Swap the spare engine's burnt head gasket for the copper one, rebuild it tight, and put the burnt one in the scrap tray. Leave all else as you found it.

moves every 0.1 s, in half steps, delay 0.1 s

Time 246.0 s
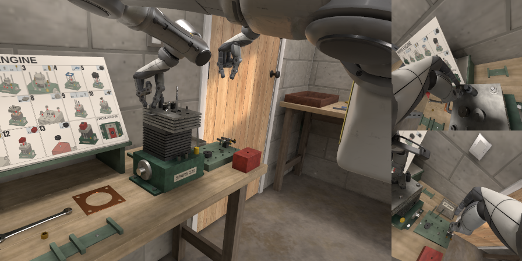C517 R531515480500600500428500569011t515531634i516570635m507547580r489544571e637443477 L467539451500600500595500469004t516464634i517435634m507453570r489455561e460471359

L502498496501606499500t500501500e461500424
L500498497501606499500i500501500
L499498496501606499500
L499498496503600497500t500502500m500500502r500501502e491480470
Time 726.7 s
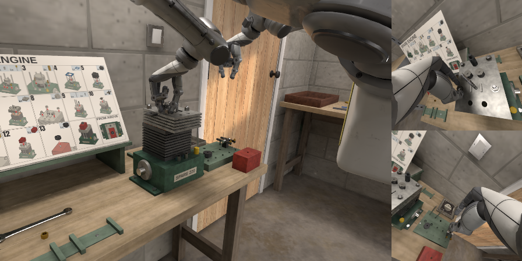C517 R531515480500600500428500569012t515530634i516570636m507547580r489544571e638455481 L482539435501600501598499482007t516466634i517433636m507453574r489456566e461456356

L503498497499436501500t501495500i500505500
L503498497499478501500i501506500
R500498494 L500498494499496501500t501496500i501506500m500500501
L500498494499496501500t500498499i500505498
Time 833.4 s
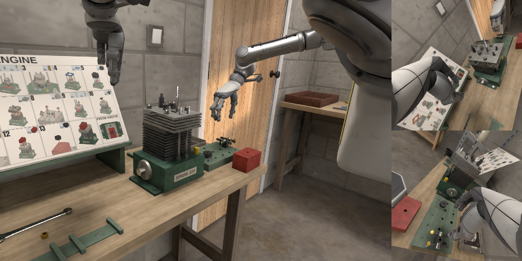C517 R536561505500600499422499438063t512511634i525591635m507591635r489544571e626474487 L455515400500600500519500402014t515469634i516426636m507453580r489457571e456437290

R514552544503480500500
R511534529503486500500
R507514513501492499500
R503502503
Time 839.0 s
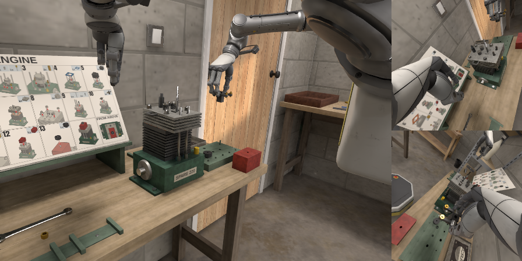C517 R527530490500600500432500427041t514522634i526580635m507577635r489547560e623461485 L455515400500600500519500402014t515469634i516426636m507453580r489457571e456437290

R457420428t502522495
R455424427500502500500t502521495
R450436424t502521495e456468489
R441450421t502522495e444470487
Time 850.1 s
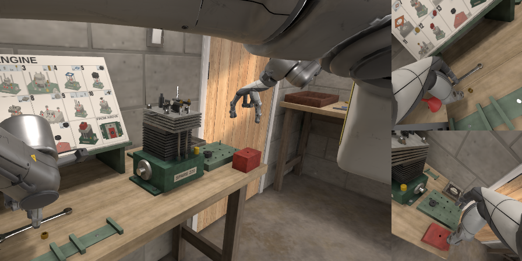C517 R551552478500600500428500569083t510501634i526601636m507600635r489544571e647461481 L419588367500600500572500430012t515468634i516427636m507453580r489457571e448486277

L504502502500482500500
L506506503500474500500e495508518
L506508503500470500500
L506508503500466500500
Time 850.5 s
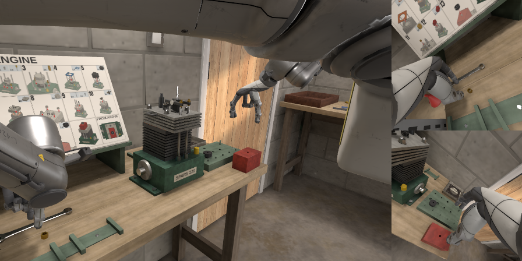C517 R551552478500600500428500569083t510501634i526601636m507600635r489544571e647461481 L419588367500600500579500439012t515468634i516427636m507453580r489457571e447487279

L507508504500464500500
L507506504500464500500
L506506503499464501500
L506508503499464501500
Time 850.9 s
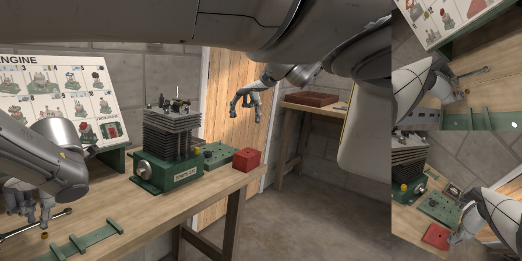C517 R551552478500600500428500569083t510501634i526601636m507600635r489544571e647461481 L420590368501600500592499461012t515468634i516427636m507453580r489457571e446490283

L505508506499464501500e493516537
L504508504499466501500e495516535
L504506504499468501500e496518534
L504506502499472501500
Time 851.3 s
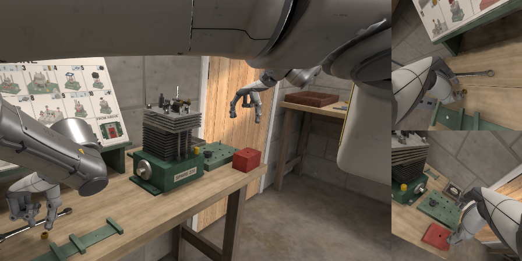C517 R551552478500600500428500569083t510501634i526601636m507600635r489544571e647461481 L421592369501600500599500486012t515468634i516427636m507453580r489457571e445494289

L504508502500480500500
L503514500500490500500
L503520500
L503524500
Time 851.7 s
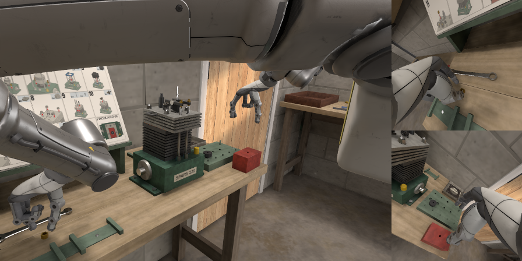C517 R551552478500600500428500569083t510501634i526601636m507600635r489544571e647461481 L422595369501600500600499502012t515468634i516427636m507453580r489457571e445497293

L501522499e500512514
L501512499
hold
L501504499500500500500i500500501
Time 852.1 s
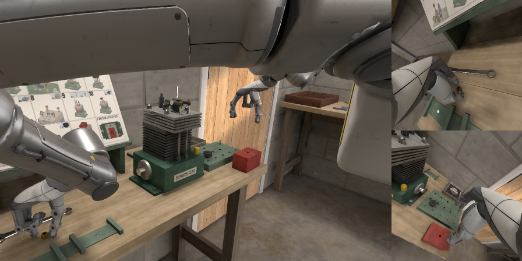C517 R551552478500600500428500569083t510501634i526601636m507600635r489544571e647461481 L422599369500600500600500502011t515468634i516428636m507453580r489457571e445500295

Li500501500
Lt500498500i500501500
L503504500499502499500t501495500i501504500
L503504500500504497500t501495500
L504504499501502499500t501495500i501506500
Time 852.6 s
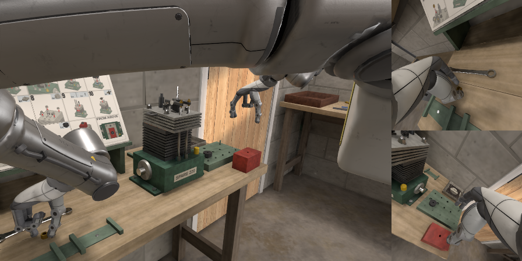C517 R551552478500600500428500569083t510501634i526601636m507600635r489544571e647461481 L421598370499600500600501501007t516465634i516429636m507453580r489457571e445500295

L503504497501498499500t501496500i501507500
L504504499499500499500t501496500i501508499
L504504499499504499500t501496500i501510499
L504504499500502497500i501508499
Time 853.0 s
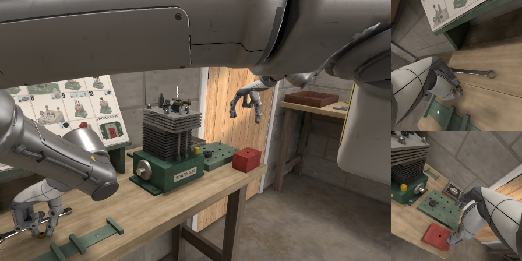C517 R551552478500600500428500569083t510501634i526601636m507600635r489544571e647461481 L421598370499600500600501501001t517460635i517433637m507453580r489457571e445500295

L504504499500498497500t501496498i501509497m500500499
Lt502492497i502513496m500500497r500500498
Lt502488496i502515495m500500496r500500497
L503504497t501487496r500500497
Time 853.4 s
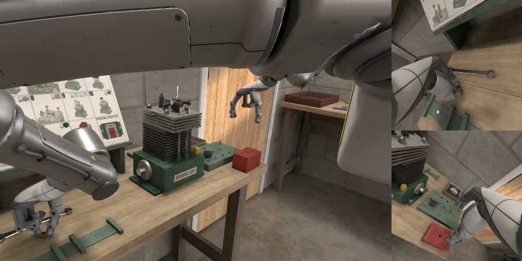C517 R551552478500600500428500569083t510501634i526601636m507600635r489544571e647461481 L421598370500600500600500502000t517460634i517436637m507453578r489457570e445500295

Lt501487495m500500497r500500497
Lt501488496m500500497r500500497
L503498497t501488496m500500497r500500497
L503492497t501489496m500500497r500499497
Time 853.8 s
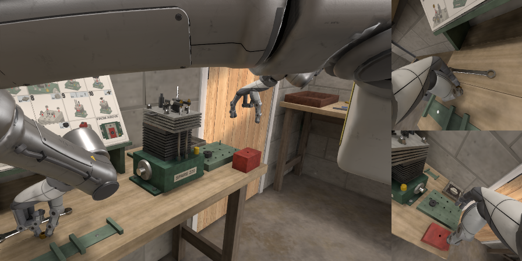C517 R551552478500600500428500569083t510501634i526601636m507600635r489544571e647461481 L421598370500600500600500502000t517460634i517436637m507453574r489456566e445500295

L501480499t501488496m500500497r500499497
L501470499t501488496m500500497r500499497
L501468499t501488496m500500497r500499498
L501472499
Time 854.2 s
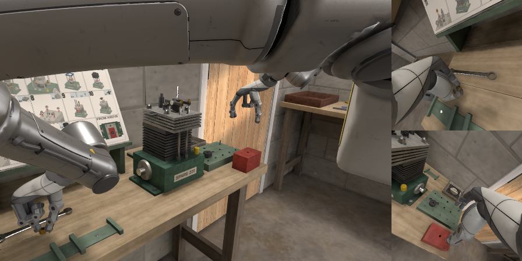C517 R551552478500600500428500569083t510501634i526601636m507600635r489544571e647461481 L422594369500600500600500502000t517460634i517436636m507453571r489455562e445498294

L501482499t501488496m500499498r500499499
hold
hold
hold
L501478499
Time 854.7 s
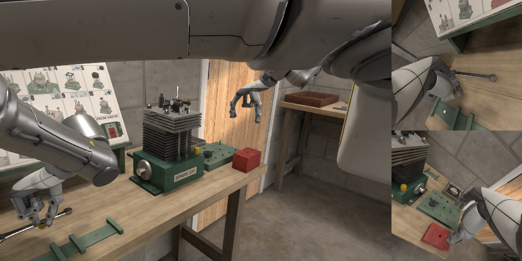C517 R551552478500600500428500569083t510501634i526601636m507600635r489544571e647461481 L422592369500600500600500502000t517460634i517436636m507452568r489454561e445496293

L501456501e497472503
L506442506
L514438512
L522440518500508500500
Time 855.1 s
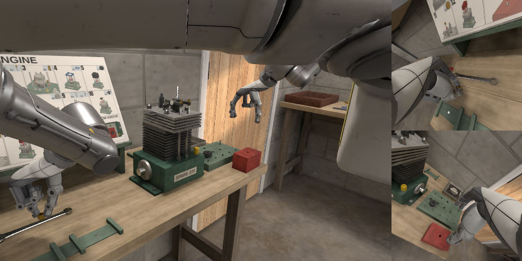C517 R551552478500600500428500569083t510501634i526601636m507600635r489544571e647461481 L422584370500600500600500502000t517460634i517436636m507451568r489454560e445491292

L529440525500518500500
Re496498501 L539432535500524500500e498464510
L547422544500524500500e498456518
L551416548500524500500
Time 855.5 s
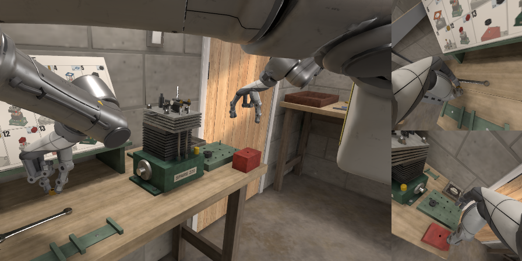C517 R551552478500600500428500569083t510501634i526601636m507600635r489544571e647461481 L429569377500600500599500488000t517460634i517436636m507452568r489454560e444481292

L552414547499526499500
L552416547499526499500
L552416547500526500500
L552416547500524500500e502454528
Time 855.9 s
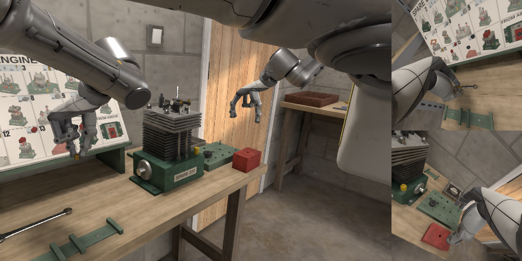C517 R551552478500600500428500569083t510501634i526601636m507600635r489544571e647461481 L439553386500600500596500473000t517460634i517436636m507452568r489454560e444475295

L552416547500524500500
L552416550499526499500
L551416548499526499500
L551414545501526499500
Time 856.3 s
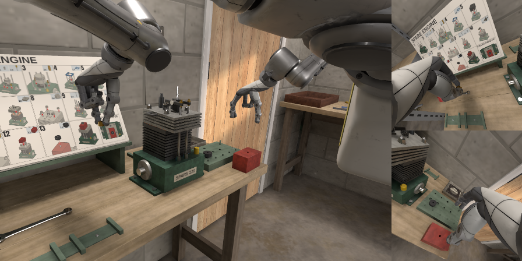C517 R551552478500600500428500569083t510501634i526601636m507600635r489544571e647461481 L450536396500600500589500455000t517460634i517436636m507451568r489454560e445466301

L552416547501526499500e510452534
L554422551500528500500e512452541
L555428555500530500500
L559440562500522500500
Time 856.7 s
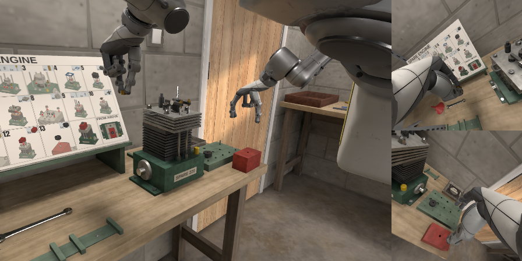C517 R551552478500600500428500569083t510501634i526601636m507600635r489544571e647461481 L460519407500600500579500439000t517460634i517436636m507451568r489454560e447456308

L562452568501510499500
L566468575e521478595
L567480580e528482603
L566490581
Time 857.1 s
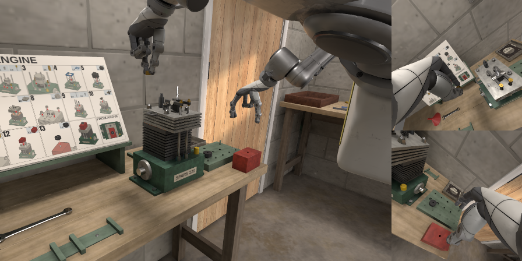C517 R551552478500600500428500569083t510501634i526601636m507600635r489544571e647461481 L473509422500600500572500431000t517460634i517436636m507451568r489454560e451450324

L563498578
L551506565
L537514545
L523526528
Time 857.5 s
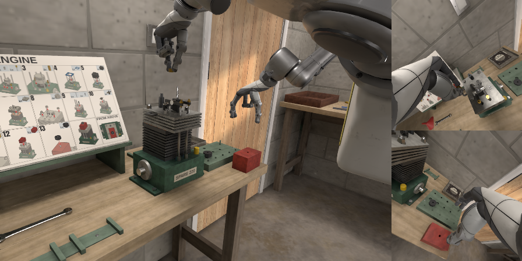C517 R551552479500600500428500569083t510501634i526601636m507600635r489544571e647461481 L486508439500600499572500431000t517460634i517436636m507451568r489454560e457449344

L514534515
L504536504e501520516
L501534499
L502522496
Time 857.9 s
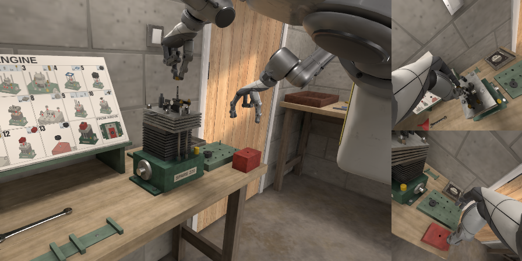C517 R551552478500600500428500569083t510501634i526601636m507600635r489544571e647461481 L490515443500600500573500431000t517460634i517436636m507452568r489454560e459453350

hold
L500498497
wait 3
L499498496
L497498494
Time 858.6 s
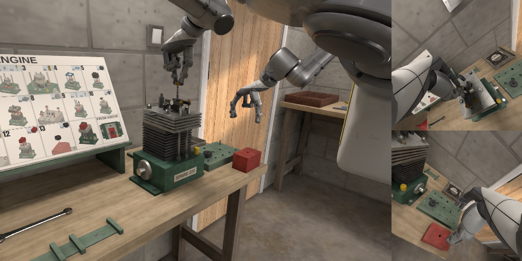C517 R551552478500600500428500569083t510501634i526601636m507600635r489544571e647461481 L490518443500600500572500431000t517460634i517436636m507451568r489454560e459455351

hold
hold
L500498497
hold
Le497514503
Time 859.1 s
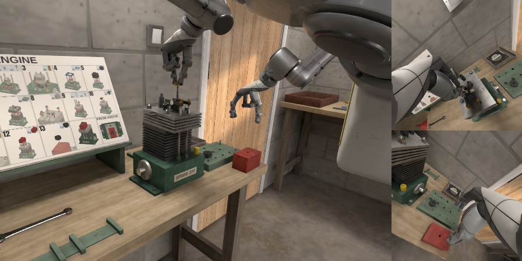C517 R551552478500600500428500569083t510501634i526601636m507600635r489544571e647461481 L489518443500600500572500431000t517460634i517436636m507451568r489454560e458455350

Le490546507
Le486570508
Le488578511
Le494566511
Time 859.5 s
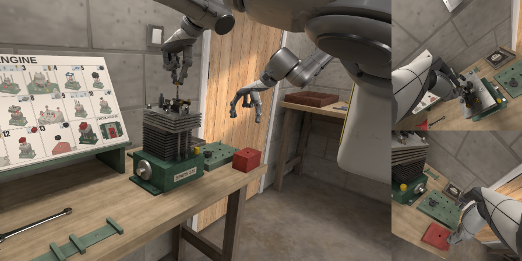C517 R551552478500600500428500569083t510501634i526601636m507600635r489544571e647461481 L490518443500600500572500431000t517460634i517436636m507451568r489454560e457462351

hold
hold
hold
hold
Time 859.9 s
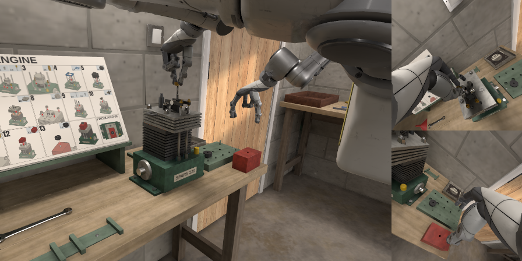C517 R551552478500600500428500569083t510501634i526601636m507600635r489544571e647461481 L489518443500600500572500431000t517460634i517436636m507451568r489454560e455470352

hold
L500502497t501487496r500499500
L500506497500502500500
L502508496
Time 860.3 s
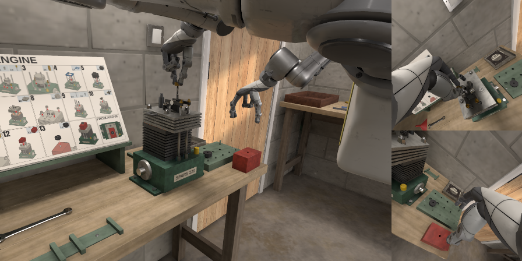C517 R551552478500600500428500569083t510501634i526601636m507600635r489544571e647461481 L489519443500600500572500431000t517460634i517436636m507451568r489453560e455470352

L500506497
L500506497
hold
L500502497
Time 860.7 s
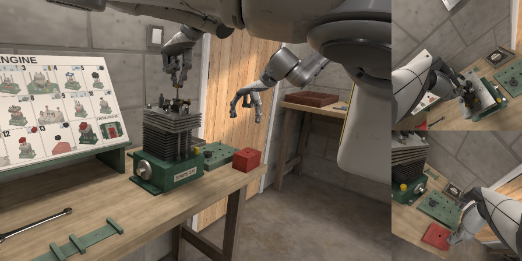C517 R551552478500600500428500569083t510501634i526601636m507600635r489544571e647461481 L490520443500600500572500430000t517460634i517436636m507452568r489453560e455471352

hold
hold
hold
L500504497
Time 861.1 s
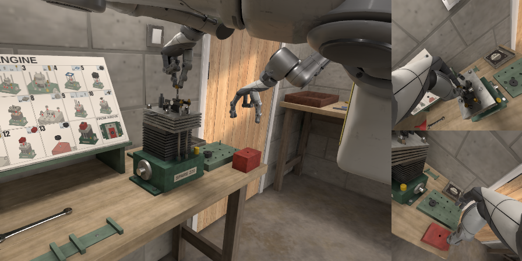C517 R551552478500600500428500569083t510501634i526601636m507600635r489544571e647461481 L490520443500600500572500430000t517460634i517436636m507452568r489453560e455472352

L500510497
L499514496
L497516497
L497516497
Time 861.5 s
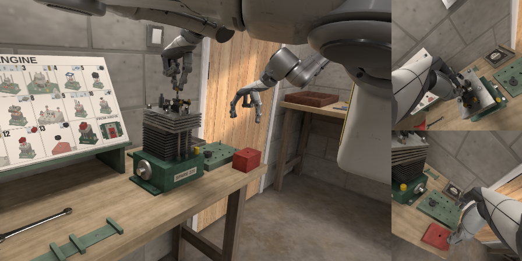C517 R551552478500600500428500569083t510501634i526601636m507600635r489544571e647461481 L490523443500600500572500430000t517460634i517436636m507452568r489453560e455473352

L497514497
L497514497
L497514497
L497516497
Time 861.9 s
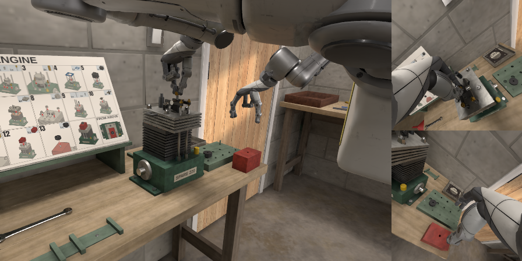C517 R551552478500600500428500569083t510501634i526601636m507600635r489544571e647461481 L489526444500600500572500430000t517458634i517439636m507452568r489453560e455475352

L497514497500504500500t501491497i502512496
L497514497500524500500t500493498i501506498
R499500499 L496514496499544501500t500494498i501507497
L496514496497556500500t500493498i501507497
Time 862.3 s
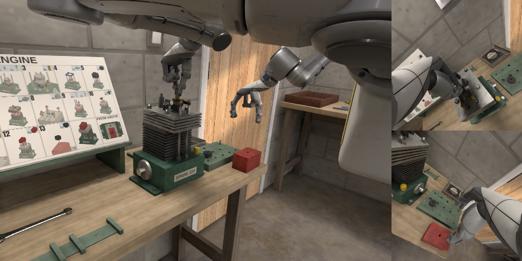C517 R551552478500600500428500569083t510501634i526601636m507600635r489544571e647461481 L490527444500600501563501423000t518456633i518444634m507451568r489453560e454477351

L494512494499560499500t500493498
L493512493499560499500t500493498e480506456
L492512494500560500500t500493498e487500466
L490508495501558499500t500494498e488496467
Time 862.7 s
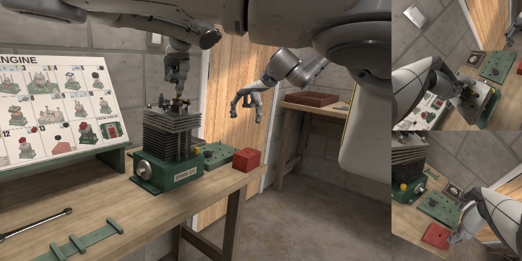C517 R551552478500600500428500569083t510501634i526601636m507600635r489544571e647461481 L490527444499600500525500403000t518455633i518444634m507451568r489453560e451477343

L490510495500558500500t500494498
L490508495499560499500t500493497
L492510497499560499500t500494498
L492508497500558497500t500494498
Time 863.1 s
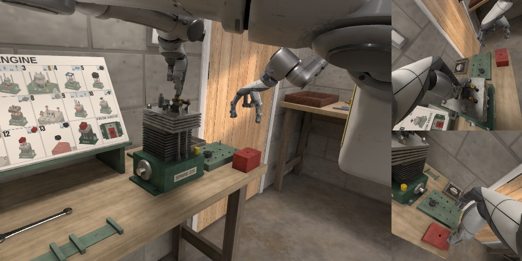C517 R551552478500600500428500569083t510501634i526601636m507600635r489544571e647461481 L490527443499600500484500401000t518455632i518444634m507452568r489453560e449475338

L497502500500502500500t500494498
Lt500494498
Lt500494498
Lt500493498
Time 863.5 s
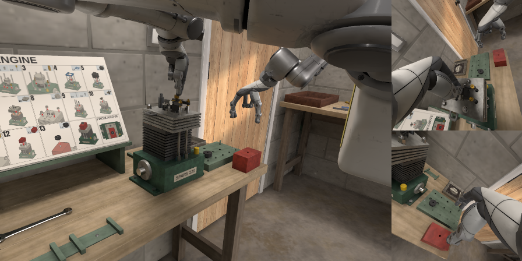C517 R551552478500600500428500569083t510501634i526601636m507600635r489544571e647461481 L490527444499600500483500401000t518455633i518445634m507452568r489453560e449474338

Lt500493498
Lt500494498i501506498
L493500498t499500499i500500499m500501503r500502503
L493498498t498509501i499490501m500502508r500503507
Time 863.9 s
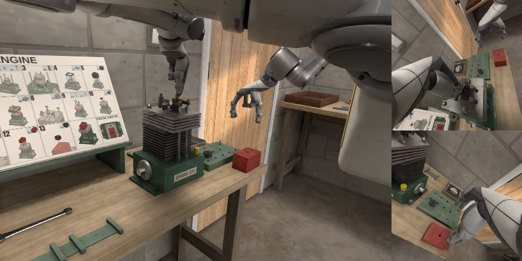C517 R551552478500600500428500569083t510501634i526601636m507600635r489544571e647461480 L491527444499600500483500401000t518455633i518445634m507451569r489453561e449474338

L494496497t498513502i498486502m499501507r500502506
L497494497t498512502m499500507r500501506
L502494496501500499500m500500505r500501505
L502494496500500497500t500502500m500500502
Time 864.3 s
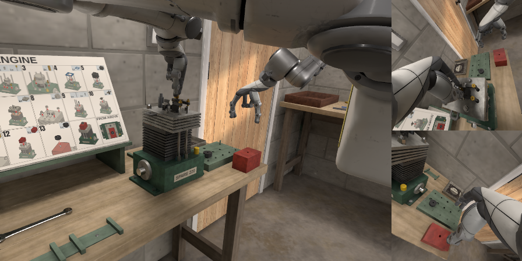C517 R551552478500600500428500569083t510501634i526601636m507600635r489544571e647461480 L489526444499600500484500401009t516468635i517432636m507453578r489456569e449474338

L496496496m500500501
L492496497
L493498496
L497498497
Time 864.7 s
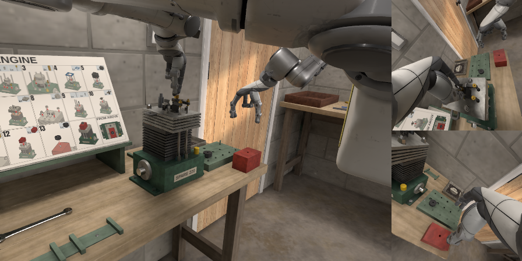C517 R551552478500600500428500569083t510501634i526601636m507600635r489544571e647461480 L489526444500600500483500401010t515468634i516431636m507453580r489457571e449474337

hold
hold
hold
L502498496501492501500t500499500i500501500
L502498496501482501500
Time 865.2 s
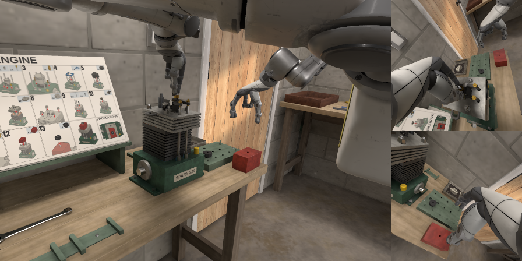C517 R551552478500600500428500569083t510501634i526601636m507600635r489544571e647461480 L489526444500600500484500401010t515468634i516431636m507453580r489457571e449474337

L502500496501472499500
L500502497501466499500
L503502497500464500500
L503500497499462501500
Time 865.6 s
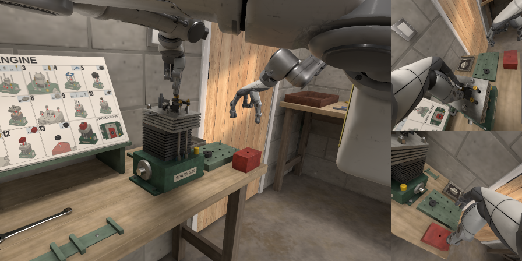C517 R551552478500600500428500569083t510501634i526601636m507600635r489544571e647461480 L489526444501600500505500400009t516467634i517432636m507453580r489457571e449475337

L503500497501462501500
L503502497501462501500
L502504496500462500500e511500526
L500502497499462501500
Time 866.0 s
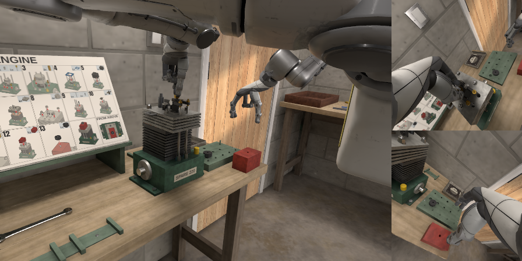C517 R551552478500600500428500569083t510501634i526601636m507600635r489544571e647461480 L489527444501600501533500406009t516467634i517432636m507453580r489457571e450476341

L502504496499462501500
L503504497501462501500
L500502497501462501500
L500502497500466500500
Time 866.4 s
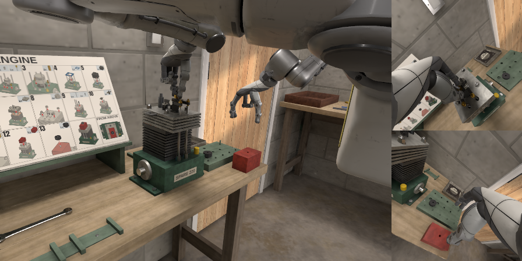C517 R551552478500600500428500569083t510501634i526601636m507600635r489544571e647461480 L489528443500600501558501419009t516467634i517432636m507453580r489457571e452476347

L500502497499474501500
L501502499499482501500
L500500497500490500500
hold
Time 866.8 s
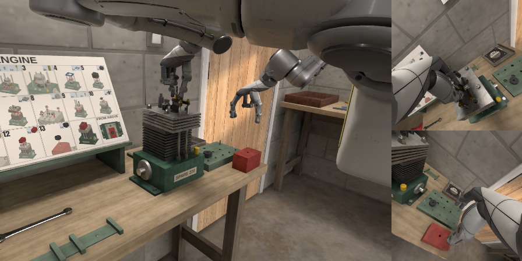C517 R551552478500600500428500569083t510501634i526601636m507600635r489544571e647461480 L489528444500600501572501430009t516467634i517432636m507453580r489457571e455477352

hold
hold
L501498499500502500500t500498500i500503500
L501500499500504500500t501495500i501506500
L500500497500502500500t501495500i501506500
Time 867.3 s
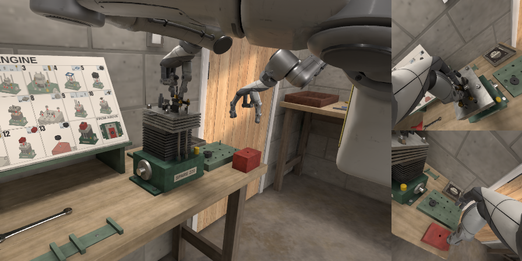C517 R551552478500600500428500569083t510501634i526601636m507600635r489544571e647461480 L489528444500600501572500430008t516467634i517432636m507453580r489457571e455477352

L500498494500498500500t501495500i501506500
Lt500497499i500504499
L500498497500502500500t501494498i501508497m500500498r500499498
L500500497500502500500t501490496i502512495m500500496r500500497
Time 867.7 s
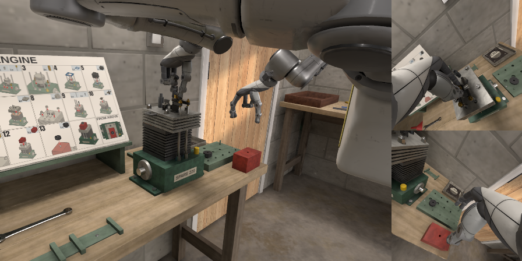C517 R551552478500600500428500569083t510501634i526601636m507600635r489544571e647461480 L489528444500600501572500430002t516463635i517436637m507453580r489457571e455477352

L500498494500498500500t501489496i502513495r500500497
Lt501489497m500500497r500500497
Lt500490497m500500497r500500497
Lt501490497m500500497r500500497
